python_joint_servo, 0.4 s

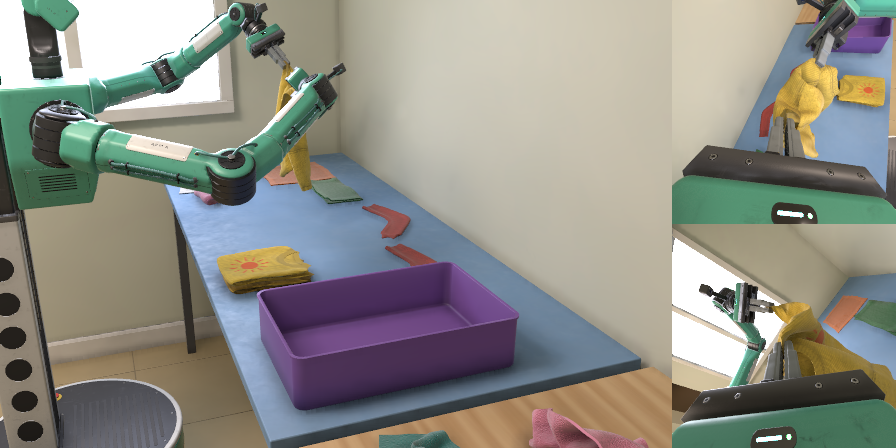R joints 76 31 -58 80 140 -53 -11, 690 -16 437, 1 100 -7, 67 -6 -74, 3. L joints 92 42 -59 89 99 -72 -37, 698 150 477, 41 -65 -64, -91 -22 -36, 4. Torso joints 637. Base. Camera 166 -1900 740, 30 89 -34, 95 -32 -2
right.servo_j([1.326, 0.544, -1.007, 1.401, 2.435, -0.919, -0.199])
right.gripper.move(0.003)
left.servo_j([1.604, 0.727, -1.036, 1.551, 1.721, -1.260, -0.646])
left.gripper.move(0.004)
torso.move(0.637)
base.move(0.000, 0.000, 0.000)

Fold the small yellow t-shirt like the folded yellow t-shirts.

right.servo_j([1.451, 0.578, -1.083, 1.396, 2.435, -0.955, 0.137])
right.gripper.move(0.002)
left.servo_j([1.508, 0.730, -0.992, 1.505, 1.825, -1.233, -0.750])
left.gripper.move(0.001)
